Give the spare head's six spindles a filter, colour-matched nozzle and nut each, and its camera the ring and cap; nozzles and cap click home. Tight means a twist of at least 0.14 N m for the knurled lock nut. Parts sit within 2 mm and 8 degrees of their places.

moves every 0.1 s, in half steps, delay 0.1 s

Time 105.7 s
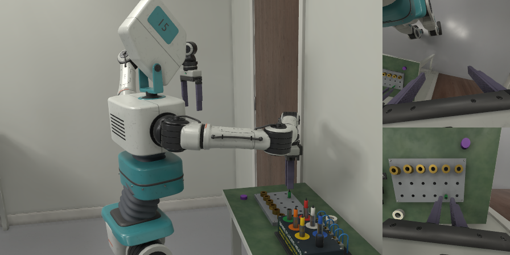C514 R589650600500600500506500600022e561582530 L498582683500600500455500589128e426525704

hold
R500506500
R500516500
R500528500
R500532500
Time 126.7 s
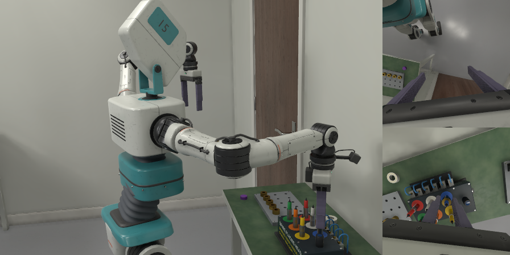C514 R587640504500600500475500403035e520574468 L498582683500600500455500589128e426525704

R500500500500390498500
R500500500500390498500
R500500500500390500500
R500500500500388500500
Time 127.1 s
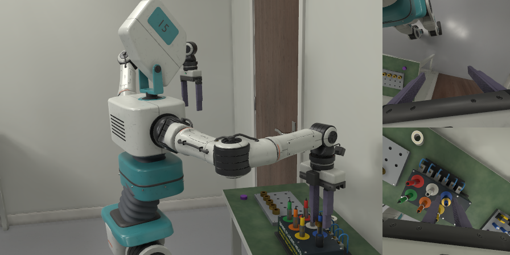C514 R586640504500600500554500416035e520574468 L498582683500600500455500589128e426525704

R500500500500388500500
R500500500500390500500
R500500500500390500500
R500500500500390500500
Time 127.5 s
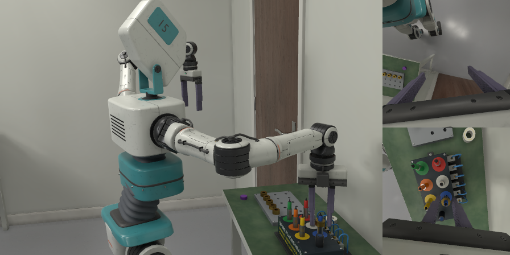C514 R587640504500600500599500484035e520574468 L498582683500600500455500589128e426525704

R500500500500390500500e502500500
R500500500500390500500e502502500
R500500500500390500500
R500502500500390500500
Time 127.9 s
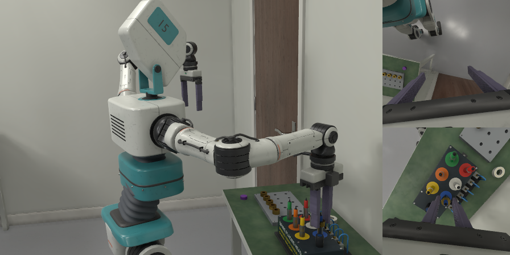C514 R587640504500600500579500562035e520574468 L498582683500600500455500589128e426525704

R500500500500390500500
R500500500500390500500
R500500500500390500500
R500500500500398498500
